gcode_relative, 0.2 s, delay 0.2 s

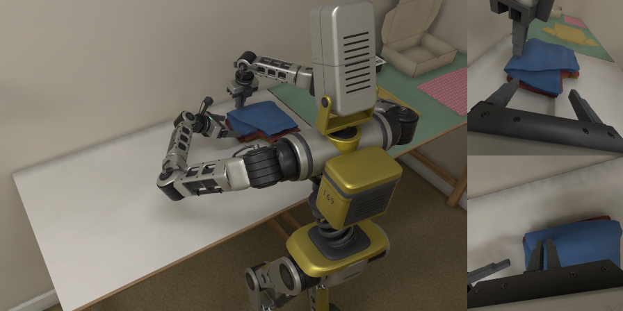R 612 0 82, 15 2 -99, 12 -99 0, 8. L 520 85 70, 14 -88 -45, -99 -15 0, 99. Base. Camera -638 659 1100, 66 -34 -67, -43 -90 4

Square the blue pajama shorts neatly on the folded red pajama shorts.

T1 G91 G1 X-3.3 Y3.6 Z-6.7 A-0.1 B0.2 C0.1 S8.9
